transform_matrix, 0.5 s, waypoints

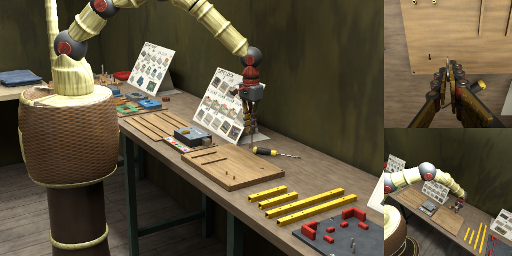R 682 -303 168, 5 2 -100, -29 96 1, 4. Base. Camera -19 -1983 801, 25 91 -33, 96 -27 -1
matrix: -0.957 -0.287 0.047 0.682 -0.286 0.958 0.020 -0.303 -0.051 0.005 -0.999 0.168; gripper: 0.004
base: 0.000 0.000 0.000

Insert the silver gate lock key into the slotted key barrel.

matrix: -0.963 -0.267 0.028 0.594 -0.267 0.964 0.009 -0.135 -0.029 0.001 -1.000 0.167; gripper: 0.000
